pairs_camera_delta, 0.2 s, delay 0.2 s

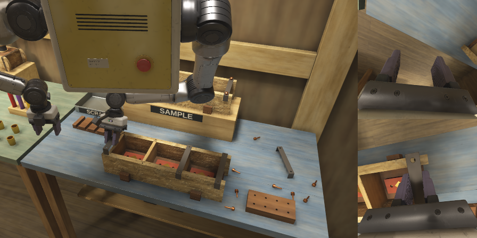R -266 85 1115, -15 96 22, -96 -20 22, 22. L -503 43 1086, -3 80 60, 100 2 2, 61. Base. Camera 888, 2 -80 -60

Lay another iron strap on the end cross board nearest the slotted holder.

R: position x=+1 y=+5 z=+5 rotation rx=-0.7 ry=+0.4 rz=+0.3 grip=-22 | L: position x=+0 y=+0 z=+0
